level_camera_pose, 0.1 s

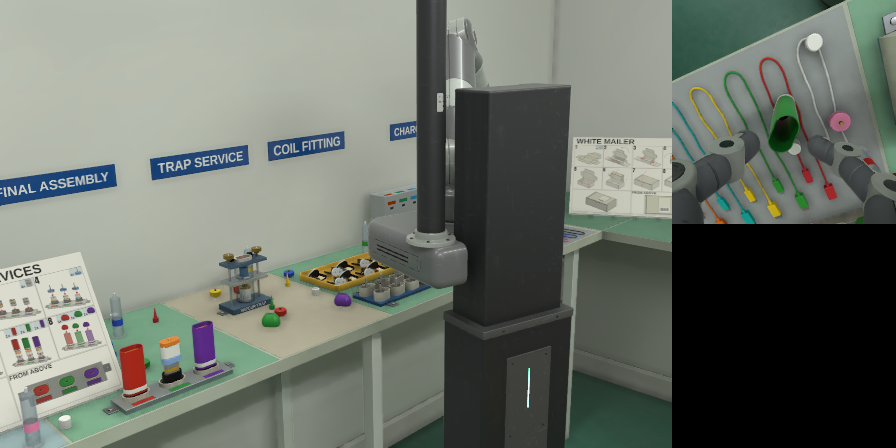R 429 517 2036, 0 100 0, -95 0 -30, 42, tips 0 -34 175, 30 125 157, 0 32 178, -30 123 158. Base. Camera 1434, -1 24 97, 100 3 0
R607629759500600500405500470042t500500500i500500500m500500500r500500500 B500500500

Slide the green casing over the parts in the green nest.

R607632759500600501405500470042t500501500i500501500m500501500r500502498
